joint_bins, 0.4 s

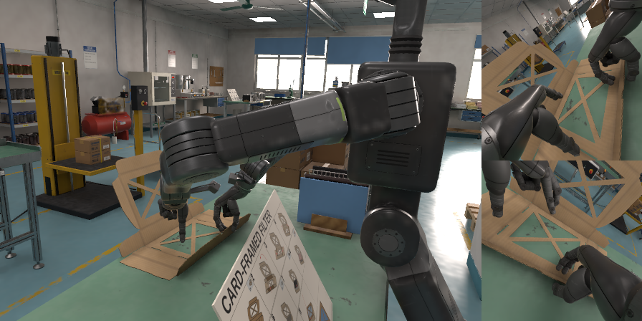R joints 65 28 -99 100 36 -68 95, 436 -55 38, -17 12 -98, 98 -10 -18, 26, tips 15 25 124, 24 66 125, 6 66 125, -10 40 66, -21 39 60. L joints 75 35 -108 83 81 -15 4, 531 74 73, 8 -18 -98, -65 74 -19, 96, tips 15 12 123, 23 -101 126, 6 -106 125, -10 -40 66, -21 -39 60. Torso joints 386. Base. Camera -7 856 502, 40 -89 -23, -91 -41 4

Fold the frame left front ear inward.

127 127 127 124 128 132 125 45 128 127 129 129 131 129 128 132 129 128 128 129 127 128 129 119 142 143 145 68 110 198 255 128 128 128 128 128 128 128 128 128 128 128 128 128 128 128 128 128 128 128
